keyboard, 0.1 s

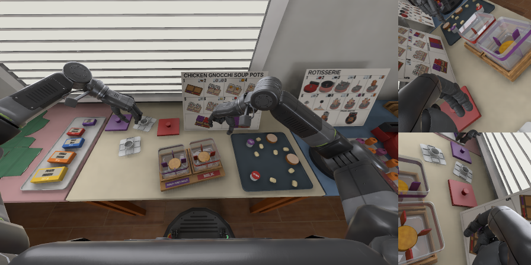R 85 414 345, 0 100 0, -86 0 50, 41, tips 15 8 124, 15 86 126, 7 43 74, -10 40 66, -21 39 60. L -295 424 398, 0 100 0, -100 0 -1, 26, tips 15 -26 124, 24 -67 125, 7 -67 125, -10 -40 66, -21 -39 60. Base. Head -1 50. Camera 586, 0 79 62, 100 0 0

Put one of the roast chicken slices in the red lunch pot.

R> d21 f5 w6 x1
